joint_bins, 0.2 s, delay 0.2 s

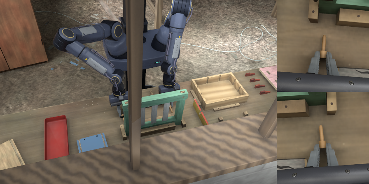R joints 47 56 49 115 -102 49 65, 478 -242 17, 32 1 -95, 3 -100 0, 14. L joints -34 57 -16 106 -55 14 75, 483 32 17, 32 -1 -95, -2 -100 0, 14. Torso joints 512. Base. Camera 1387 -418 1143, -67 20 -72, 27 96 1

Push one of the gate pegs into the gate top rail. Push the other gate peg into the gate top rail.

130 110 144 129 152 134 117 0 134 106 144 129 136 150 115 0 127 128 128 128
